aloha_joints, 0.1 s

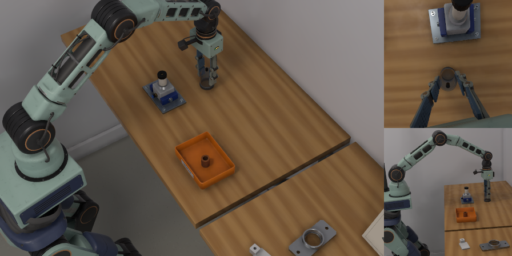R joints 5 50 7 71 -6 60 3, 643 -10 50, -1 0 -100, 1 100 0, 45. Torso joints 349. Camera -272 -1069 1499, 39 49 -78, 76 -65 -3
[0.082, 0.873, 0.117, 1.240, -0.105, 1.042, 0.055, 0.32, 0.349]

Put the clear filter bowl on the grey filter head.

[0.083, 0.868, 0.117, 1.239, -0.104, 1.047, 0.054, 0.26, 0.349]
